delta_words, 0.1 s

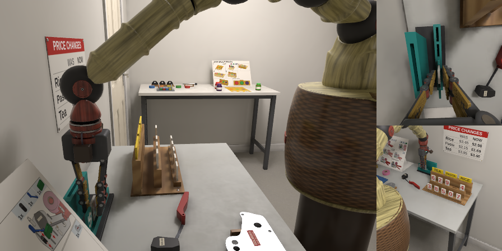R -216 363 535, 0 100 0, 99 0 10, 21. Base. Camera 430, 1 30 95, 100 -2 0

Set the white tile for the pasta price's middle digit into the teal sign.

R up 24 B500500500
